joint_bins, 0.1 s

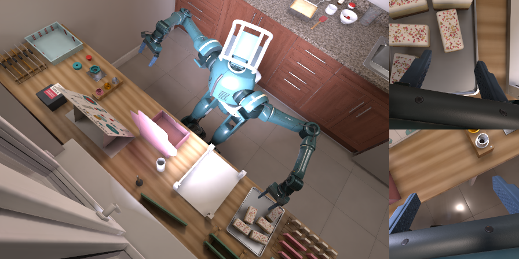R joints 91 100 -64 130 -90 82 31, 373 -397 272, 55 1 -83, 1 -100 0, 110. L joints 84 125 -90 97 -74 58 -28, 247 658 133, 49 3 -87, 7 -100 0, 66. Torso joints 371. Base. Camera 816 514 1357, -35 -30 -89, -82 56 14

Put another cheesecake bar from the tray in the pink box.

128 128 127 128 128 127 128 255 136 124 125 108 131 137 112 152 129 128 128 128
